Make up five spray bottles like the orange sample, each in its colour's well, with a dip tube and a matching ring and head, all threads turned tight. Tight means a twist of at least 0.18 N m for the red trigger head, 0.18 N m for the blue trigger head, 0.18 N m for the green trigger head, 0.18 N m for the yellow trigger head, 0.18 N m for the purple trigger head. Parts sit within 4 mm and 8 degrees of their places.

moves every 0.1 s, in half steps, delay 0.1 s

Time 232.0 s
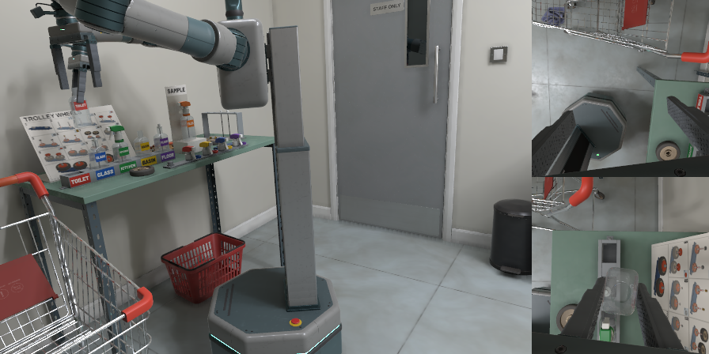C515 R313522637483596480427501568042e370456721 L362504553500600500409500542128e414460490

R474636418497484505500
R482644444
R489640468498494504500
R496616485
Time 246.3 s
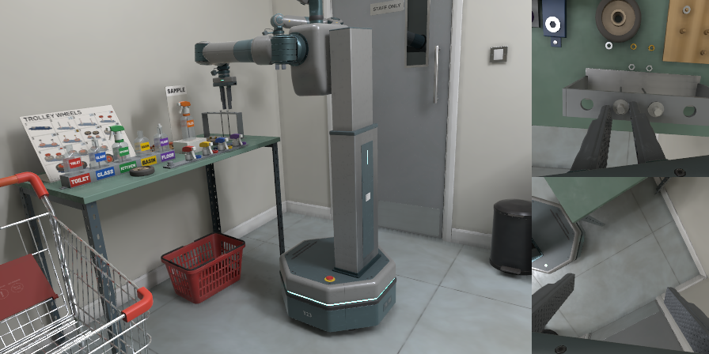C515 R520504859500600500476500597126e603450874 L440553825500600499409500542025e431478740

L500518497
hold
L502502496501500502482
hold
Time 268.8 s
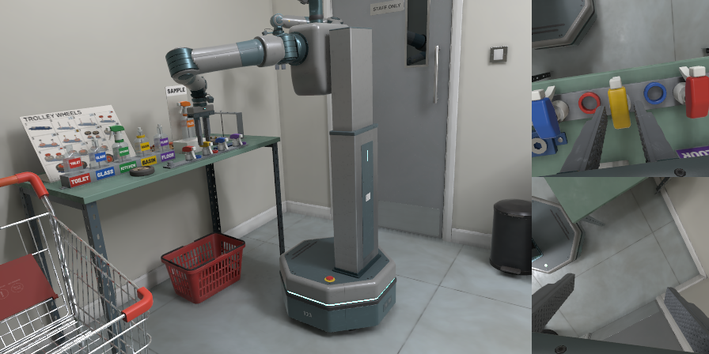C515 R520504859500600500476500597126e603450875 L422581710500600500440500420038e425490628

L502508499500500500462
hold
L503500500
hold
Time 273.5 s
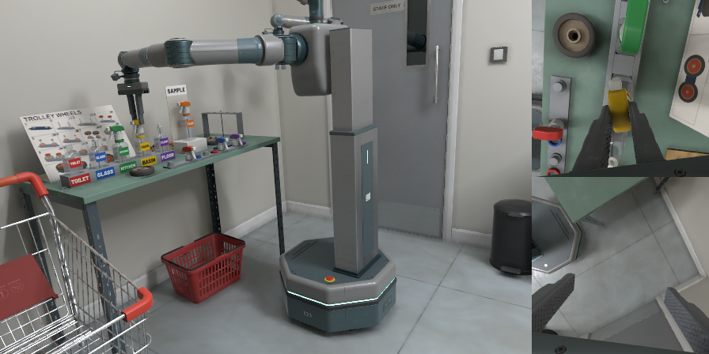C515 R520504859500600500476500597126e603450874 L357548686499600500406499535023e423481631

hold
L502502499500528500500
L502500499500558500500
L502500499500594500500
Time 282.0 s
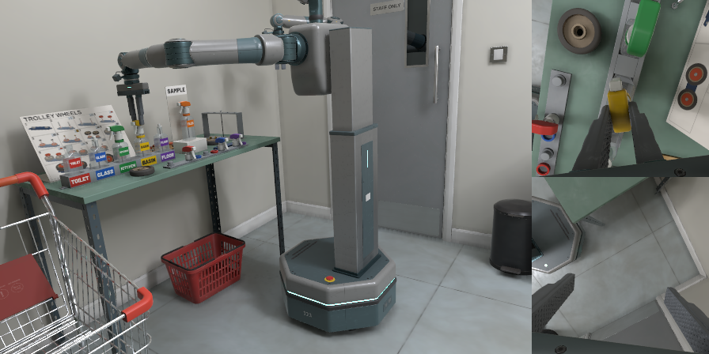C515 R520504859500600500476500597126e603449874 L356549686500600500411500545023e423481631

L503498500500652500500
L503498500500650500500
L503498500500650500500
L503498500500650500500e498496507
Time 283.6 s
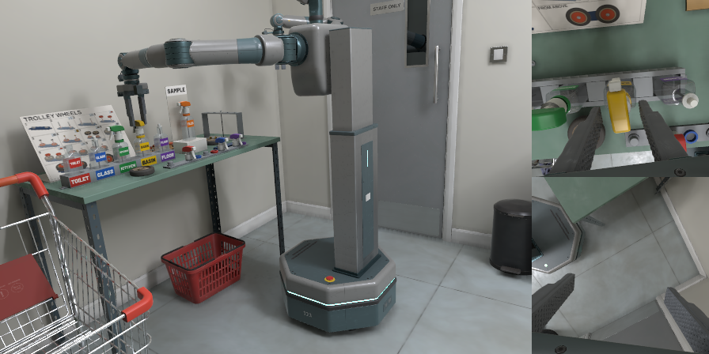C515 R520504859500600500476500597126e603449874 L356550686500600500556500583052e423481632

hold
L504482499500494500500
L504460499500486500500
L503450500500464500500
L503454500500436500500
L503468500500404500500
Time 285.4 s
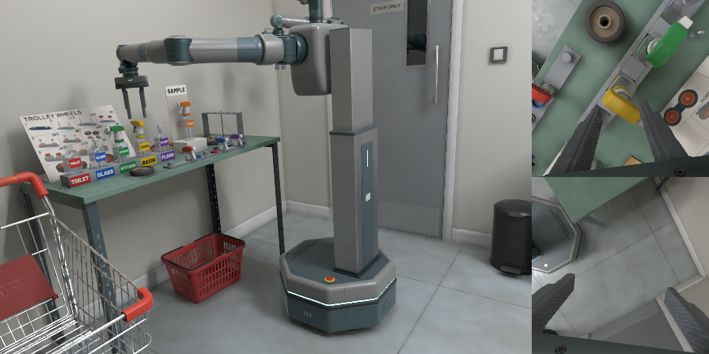C515 R520504859500600500476500597126e603450874 L356542686500600500406500467052e423478632

L504498499500344500500
L502496499500344500500e500498503
L502496499500344500500
L503496500500344500500
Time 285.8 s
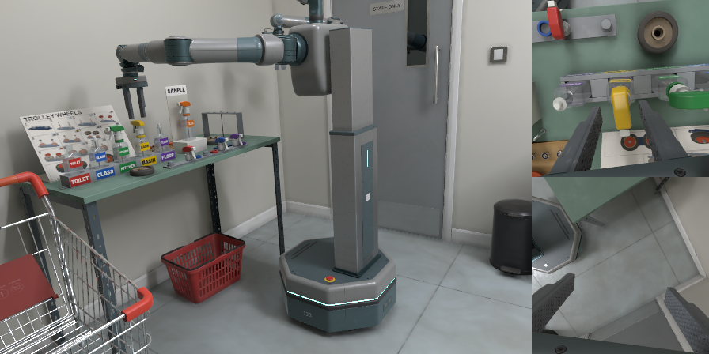C515 R520504859500600500476500597126e603450875 L357542686500600500454500411052e423478632

L503498500500344500500
L503498500498344501500e498496507
L503498500498344501500
L503496500500344500500
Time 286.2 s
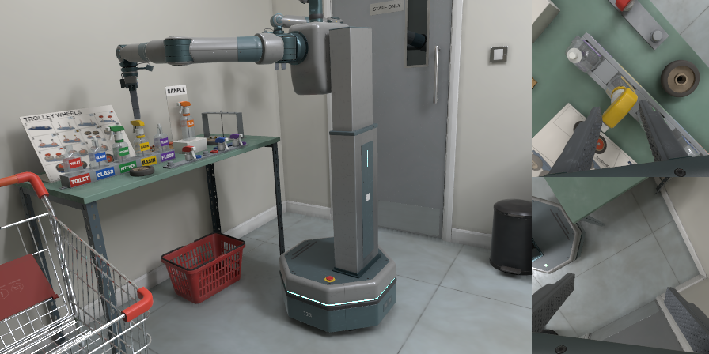C515 R520504859500600500476500597126e603450875 L356542686500600500548500412052e423478632

L503496500500344500500
L504496499500344500500
L504498499500344500500
L503504500500356500500e496498508
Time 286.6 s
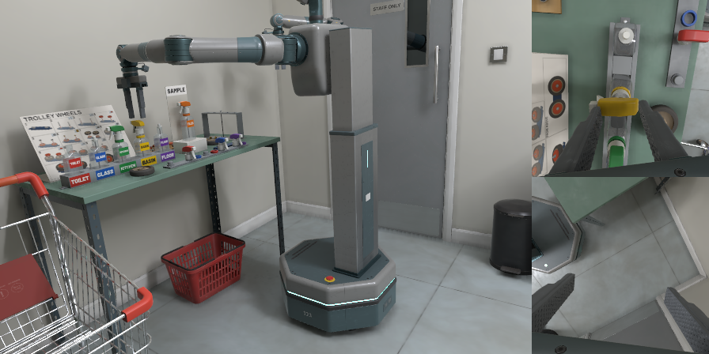C515 R520504859500600500476500597126e603450874 L357542686500600500598500479052e423478632

L503512500500372500500
L503528500500402500500
L502544499500434500500
L503542497500462500500
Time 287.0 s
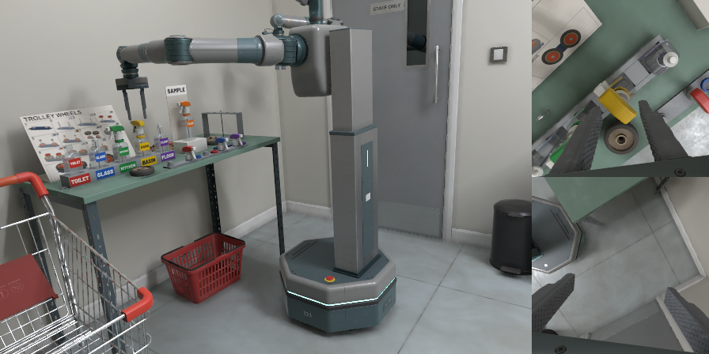C515 R520504859500600500476500597126e603450874 L357545686500600500589500545052e423479632

L503528497500482500460
L504512499500494500460
L503502500500498500462
hold
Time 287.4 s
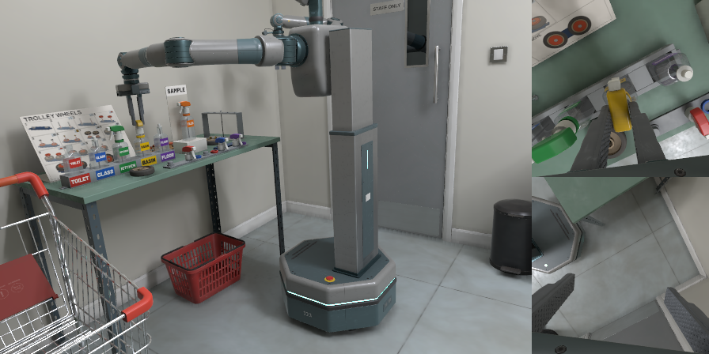C515 R520504859500600500476500597126e603450874 L356549686500600500584500555023e423480631

L503500500500502500500
L503500500500520500500
L503500500500544500500
L503500500500580500500
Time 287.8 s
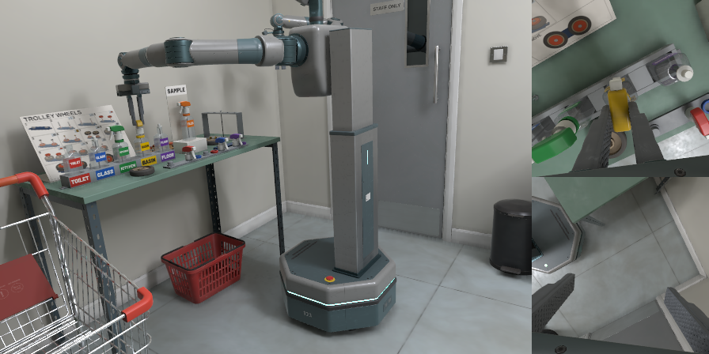C515 R520504859500600500476500597126e603450874 L356549686500600500586500551023e423480632

L503500500500612500500
L504500499500636500500e497498505
L504500499500646500500
L504502499500650500500
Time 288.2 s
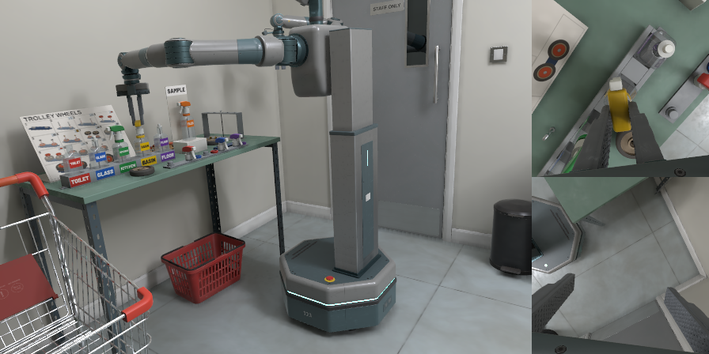C515 R520504859500600500476500597126e603450874 L356549686500600500600500494023e423480631

L503502500500652500500
L503502500500652500500
L503502500500652500500
L503502500500652500500e496496508
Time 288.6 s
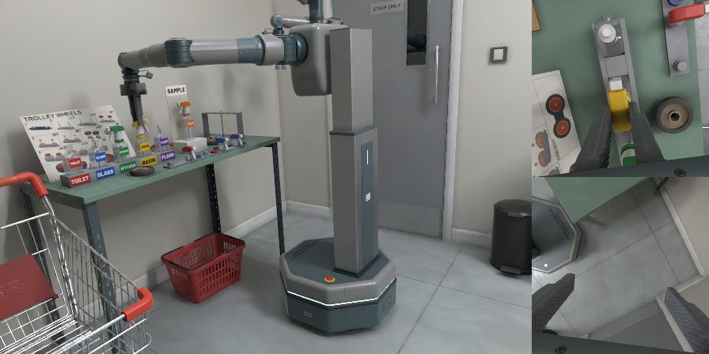C515 R520504859500600500476500597126e603450874 L356549686500600500571500429023e423481631

L503502500500652500500
L504500499500652500500
L504500499500652500500
L504500499500652500500
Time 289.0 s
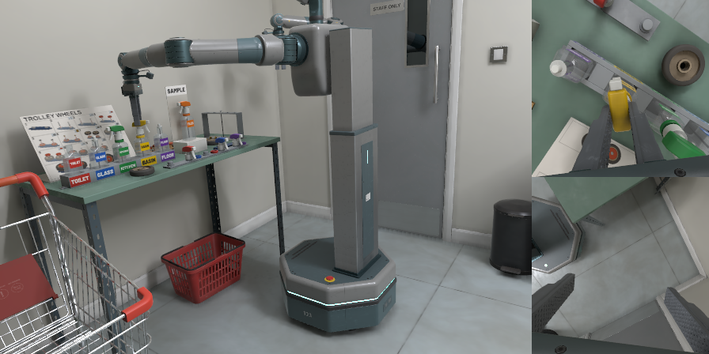C515 R520504859500600500476500597126e603450874 L356550686499600500485500401023e423480631

L503502500499652498500
L503502500499652498500
L503502500500652500500e495498509
L504502499500652500500
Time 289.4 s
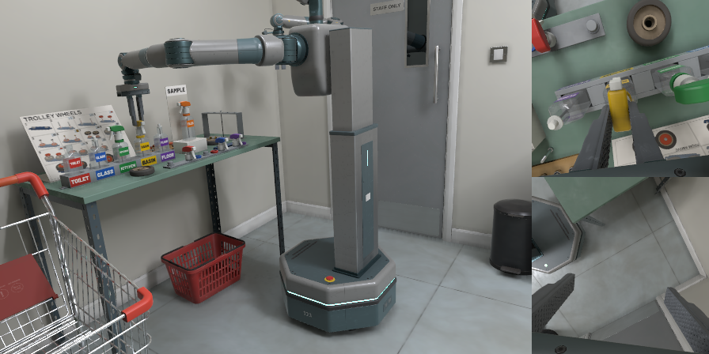C515 R520504859500600500476500597126e603450874 L356550686500600500423500437023e423481632

L504500499500652500500
L504500499500652500500
L502502499500652500500
L503502500500652500500
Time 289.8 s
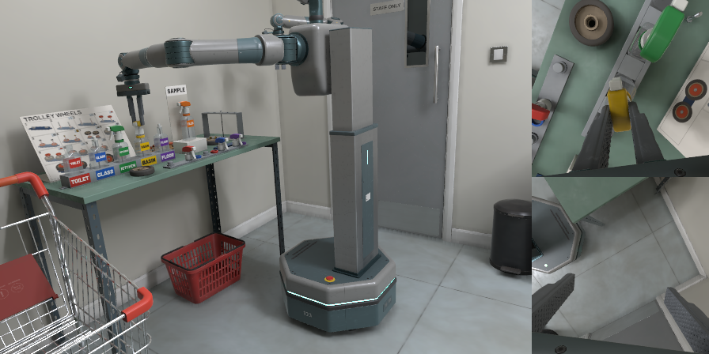C515 R520504859500600500476500597126e603450874 L357550686500600500403500525023e423481631

L503502500500652500500
L503502500500652500500e498498507
L503502500500652500500
L503502500500652500500
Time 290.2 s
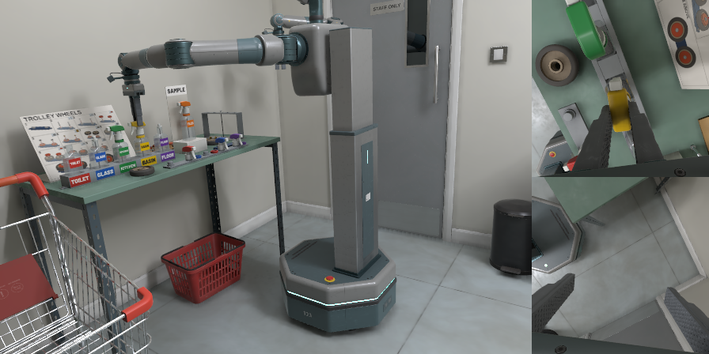C515 R520504859500600500476500597126e603450875 L356550686500600500454500589023e423481631

L503502500500650500500
L503500500500636500500
L503500500500616500500
L503500500500582500500
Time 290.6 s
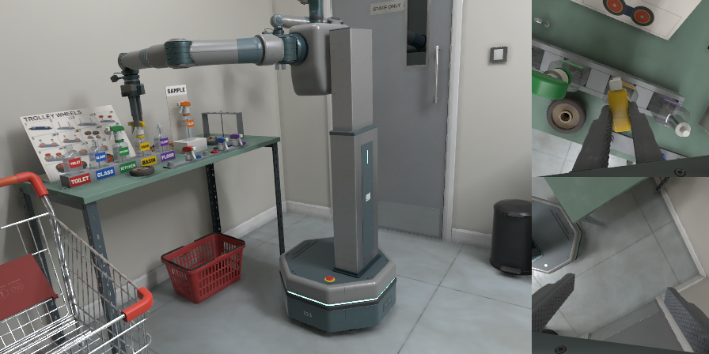C515 R520504859500600500476500597126e603450875 L356550686500600500530500595023e423481631

hold
hold
hold
hold
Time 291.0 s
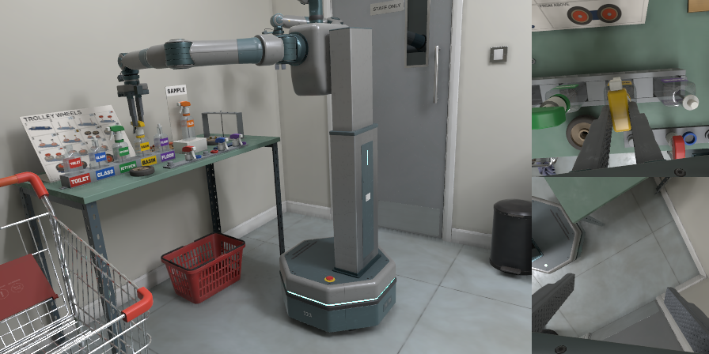C515 R520504859500600500476500597126e603450875 L356550686500600500555500584023e423482632

hold
L503500500500500500529
hold
hold
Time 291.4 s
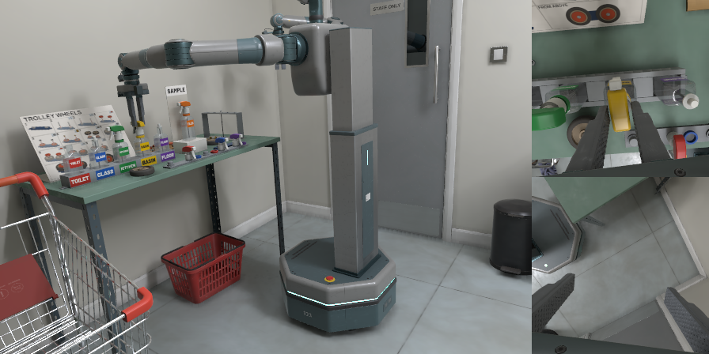C515 R520504859500600500476500597126e603450875 L356550686500600500555500583052e423482632

hold
L504490499500498500500
L504472499500492500500
L503454500500476500500
L503452500500450500500e499480506
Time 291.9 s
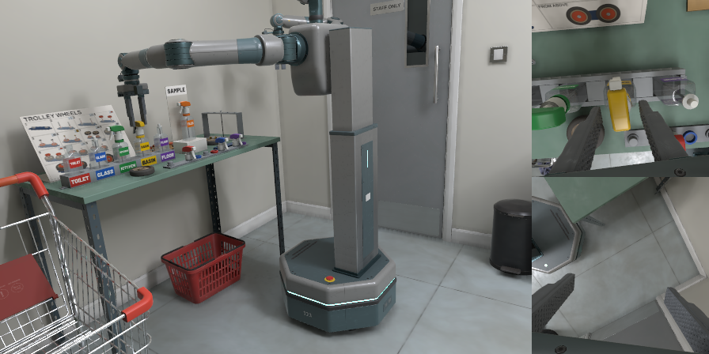C515 R520504859500600500476500597126e603450875 L357548686500600500553500585052e423481631

L503460500500420500500e498482507
L502476499500390500500e496486508
L502486499500368500500
L503494500500354500500
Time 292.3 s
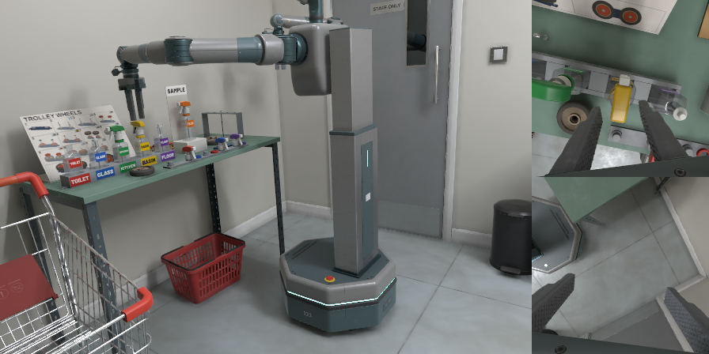C515 R520504859500600500476500597126e603450874 L356543686500600500511500599052e423478632

L503496500500346500500
L503498500500344500500
L503498500500344500500
L503498500500344500500e500500503
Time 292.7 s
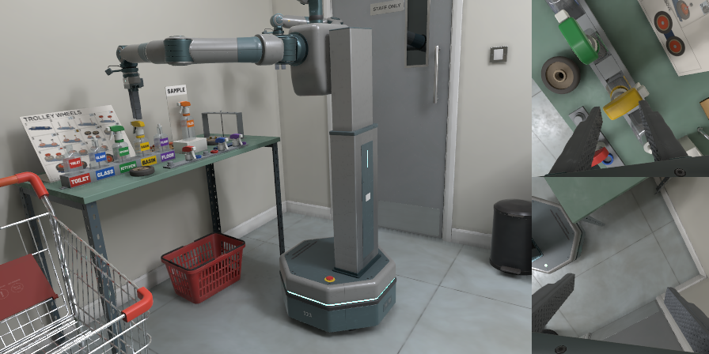C515 R520504859500600500476500597126e603450875 L356543686500600500433500575052e423479632

L503498500501344502500
L502498499501344502500
L503498497500344500500
L503498500500344500500e499496506
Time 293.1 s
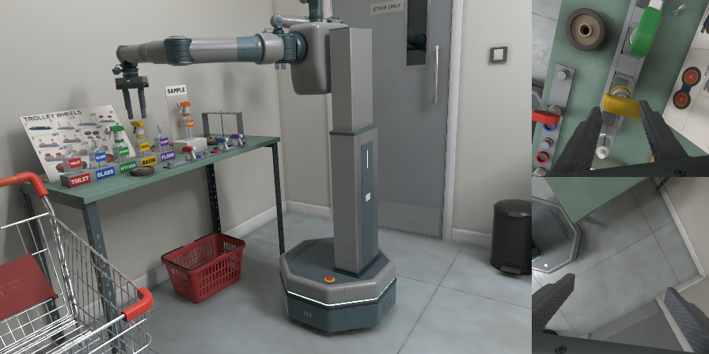C515 R520504859500600500476500597126e603449875 L356543686500600500400500498052e423479631

L503496500500344500500
L503496500500344500500
L503496500500344500500
L504498499500344500500
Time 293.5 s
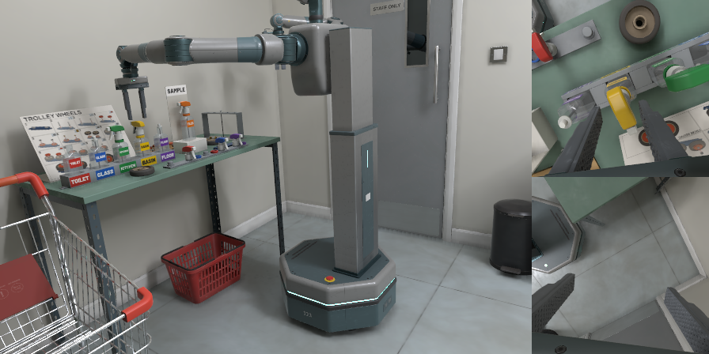C515 R520504859500600500476500597126e603450874 L356543686500600500437500423052e423478632

L503498500500344500500
L503498500500344500500e496496508
L503498500500344500500
L503496500500344500500
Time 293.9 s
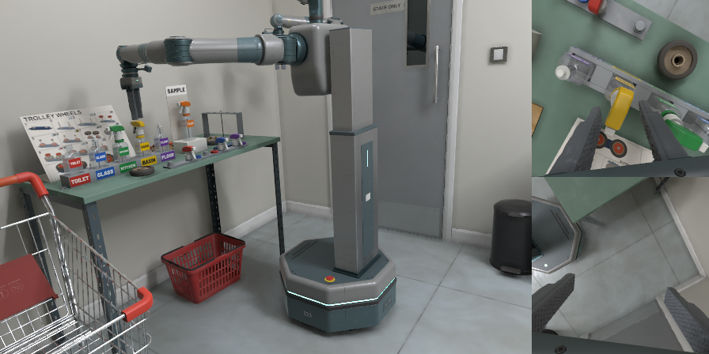C515 R520504859500600500476500597126e603450874 L357543686500600500507500400052e423479632

L503496500500344500500
L503496497500344500500
L503498497500344500500e497494505
L504498499500344500500
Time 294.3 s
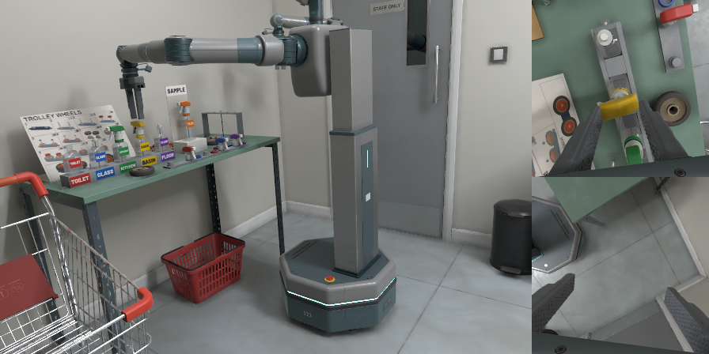C515 R520504859500600500476500597126e603450874 L356543686500600500586500449052e423478631

L503500500500350500500
L503508500500364500500
L503520500500388500500
L503538500500420500500
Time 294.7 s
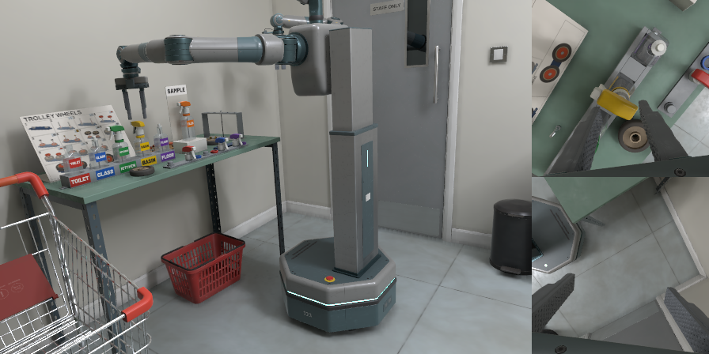C515 R520504859500600500476500597126e603450874 L356543686500600500598500519052e423478631

L503546500500448500500
L503536500
L503518500500488500460
L503504500500496500460
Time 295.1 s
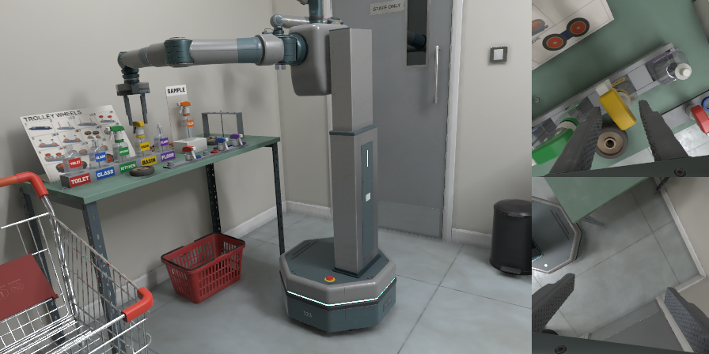C515 R520504859500600500476500597126e603450874 L357550686500600500585500553052e423480631

L504498499500500500460
L504498499500500500500
hold
hold
L503498500500528500500
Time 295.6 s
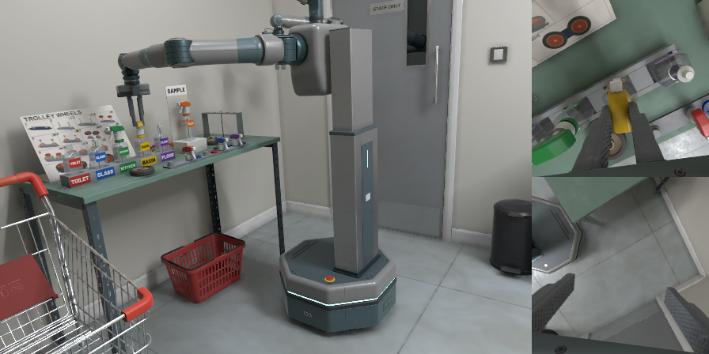C515 R520504859500600500476500597126e603450874 L356550686500600500584500555023e423480631

L503498500500558500500
L503500500500596500500
L503500500500622500500e495498509
L503500500500640500500
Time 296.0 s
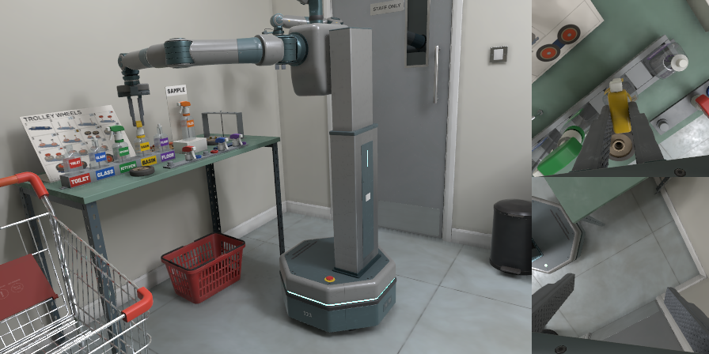C515 R520504859500600500476500597126e603450874 L357550686500600500597500524023e423481631

L503500500500648500500
L503500500500652500500
L503500500500652500500
L502500499500654500500
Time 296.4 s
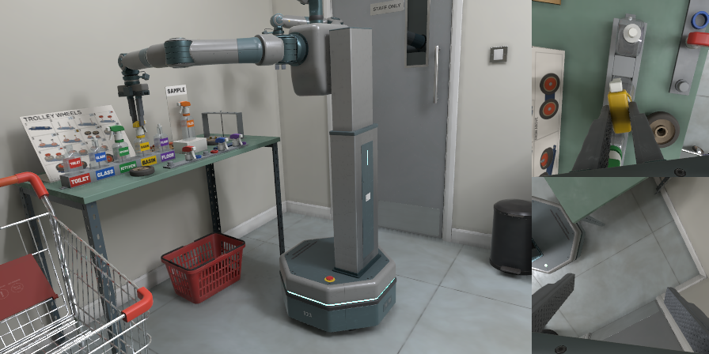C515 R520504859500600500476500597126e603450874 L357550686500600500584500446023e423481632

L502500499500654500500e498496507
L502498499500654500500
L503498500500652500500
L503500500500652500500
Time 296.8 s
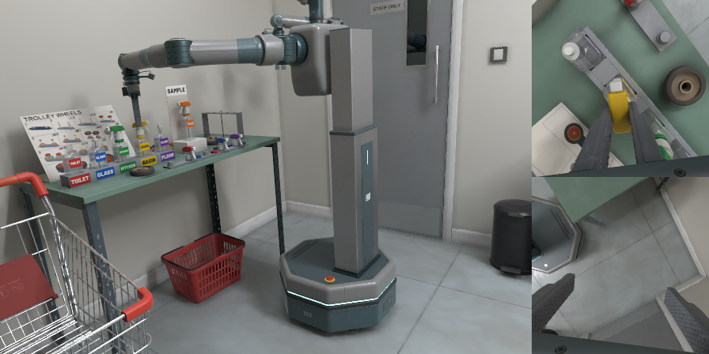C515 R520504859500600500476500597126e603450874 L357550686500600500515500401023e423481631

L503500500500652500500
L503500500500654500500
L503500500500654500500
L503500500500654500500e498500504
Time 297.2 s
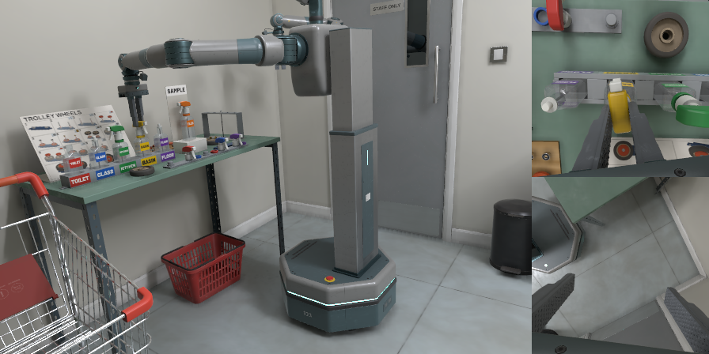C515 R520504859500600500476500597126e603450874 L357551686500600500445500417023e423481631

L503500500502652499500
L503500500502648499500
L503500500502632499500
L503500500500610500500
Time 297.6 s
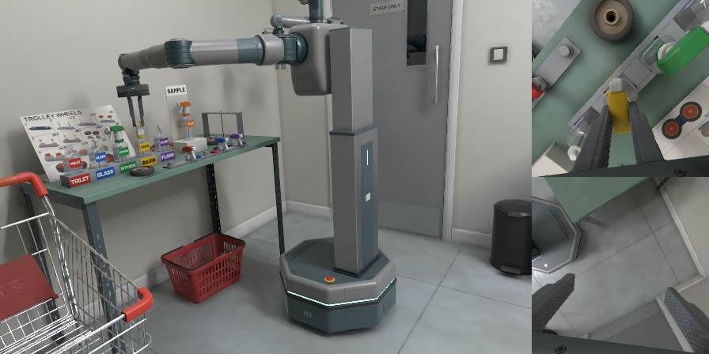C515 R520504859500600500476500597126e603450875 L357551686500600500400500495023e423481631

L503498500500582500500
L503498500500558500500
L503498500502544499500
L503498500502536499500
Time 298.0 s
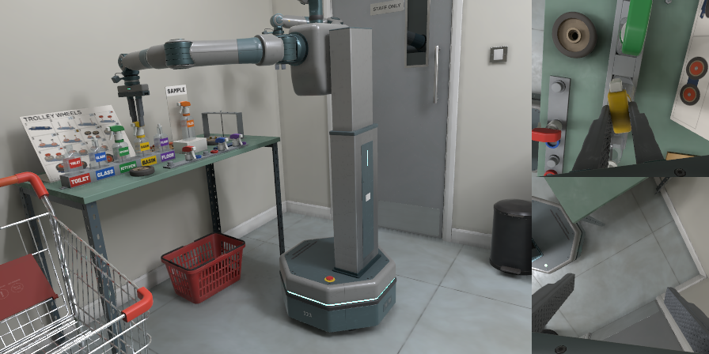C515 R520504859500600500476500597126e603450875 L356551686500600500408500540023e423482631

L504498502500534500500e498496507
L504498502500534500500
L504498502500536500500
L503498500500534500500
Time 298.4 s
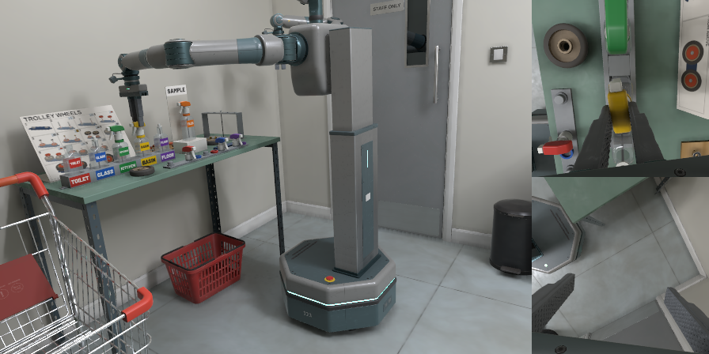C515 R520504859500600500476500597126e603450874 L356551686500600500417500556023e423481631

L503498500502528499500
L503498500502520499500
L503498500502516499500
L503498500500514500500
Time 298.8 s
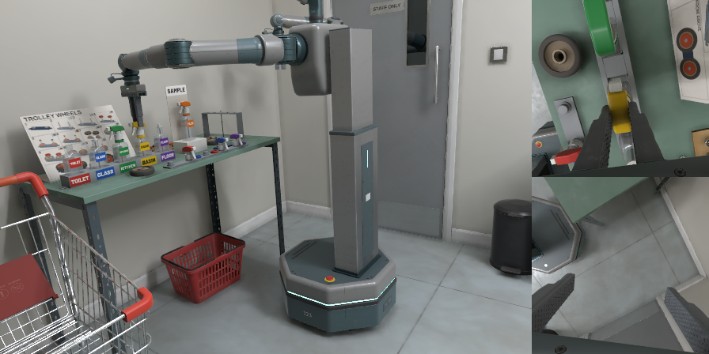C515 R520504859500600500476500597126e603450874 L356551686500600500426500567023e423481632

L503498500500512500500
L503498500500514500500
L503498500500520500500
L503498500500526500500
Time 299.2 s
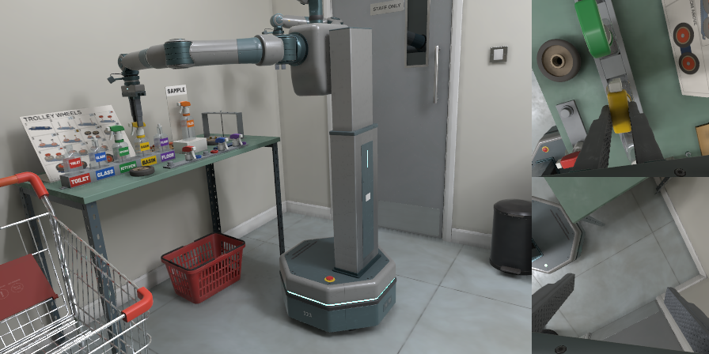C515 R520504859500600500476500597126e603450875 L356551686500600499431500573023e423481632

L503498500502532499500
L503498500503534500500
L503498500501536502500
L504498502501536502500
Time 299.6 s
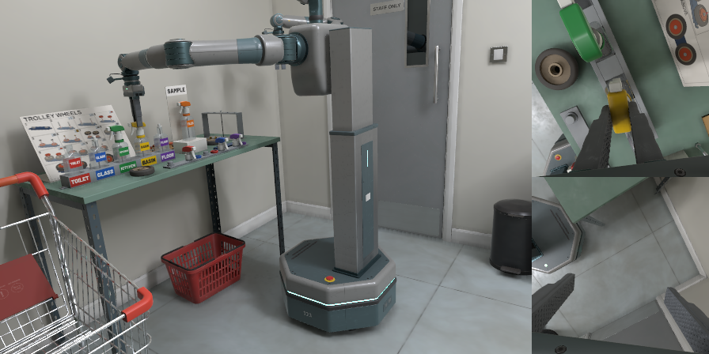C515 R520504859500600500476500597126e603450875 L356551686500600500443500582023e423481632

L503498500500494500500
hold
hold
hold
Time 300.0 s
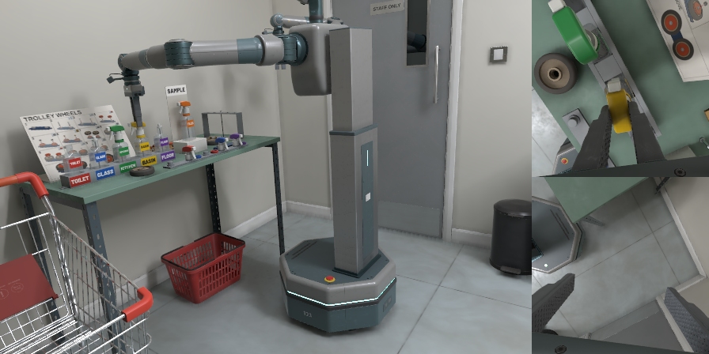C515 R520504859500600500476500597126e603450874 L356551686500600500444500583023e423482632

hold
L502496499500498500521
hold
hold
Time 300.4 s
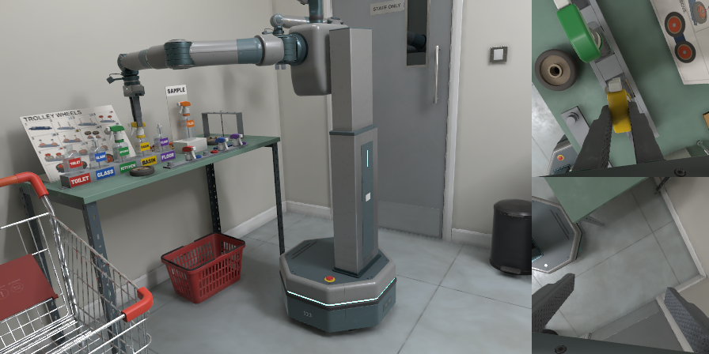C515 R520504859500600500476500597126e603450874 L356551686501600500442501581042e422482632

hold
L503490500
L503476500
L506460501
